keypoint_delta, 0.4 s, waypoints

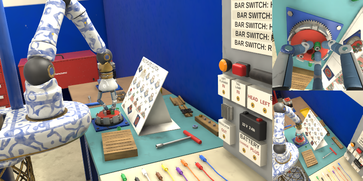R -166 483 1402, 1 100 -1, 100 -1 4, 22, tips 0 -20 146, 17 10 146, -15 10 146. Base. Camera 1355, -2 28 96, 100 9 0

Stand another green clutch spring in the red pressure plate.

R500495500496500500505501501t500500500i500500500m498501501 B500500500
